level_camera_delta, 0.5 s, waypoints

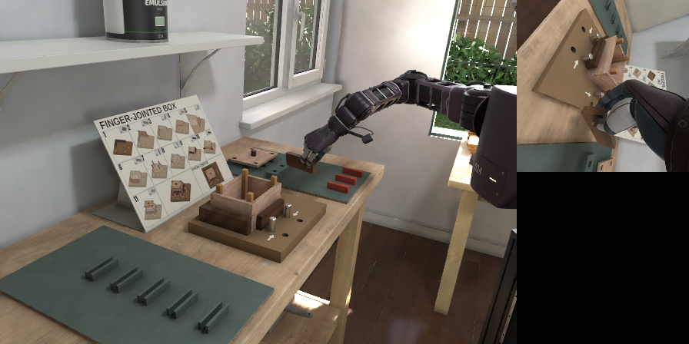R 170 410 1132, -21 87 45, -81 10 -58, 11, tips 13 27 104, 20 51 105, 6 51 105, -9 35 47, -18 35 43. Base. Camera 549, 2 37 93, 100 -5 0

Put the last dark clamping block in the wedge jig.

R474512408493452509489t501514495i499492497m499492497r500500500l500500500 B500500500
